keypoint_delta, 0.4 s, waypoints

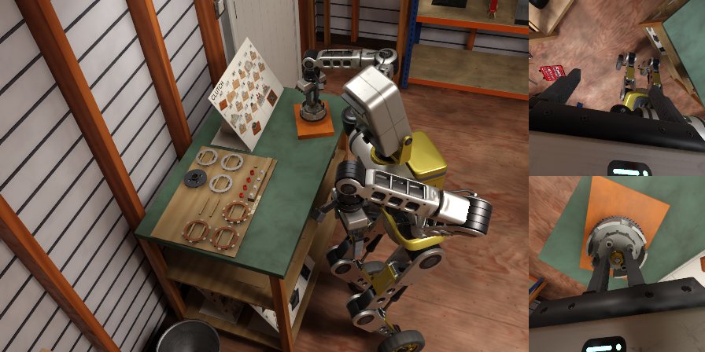R 62 1405 1641, 1 100 -1, -82 0 -57, 25. L 102 1061 732, 0 100 0, -26 0 96, 110. Base. Camera 1527, -7 75 66, 100 10 0

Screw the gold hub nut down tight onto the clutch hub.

R500500500480500486521500515 L500500500 B500500500
